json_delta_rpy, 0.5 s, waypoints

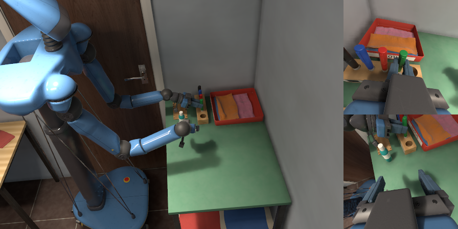R 580 -9 928, 14 70 -71, 98 -19 0, 94. L 669 229 873, 90 -7 -43, -8 -100 0, 17. Base. Camera 582 -1230 2217, -5 72 -69, 99 -4 -11

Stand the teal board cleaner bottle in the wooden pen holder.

{"left": {"position": {"x": 0.0, "y": 0.2, "z": -0.4}, "grip": 0.34}, "base": {"forward": 0.1, "left": 0.1, "turn_left": 0.0}}
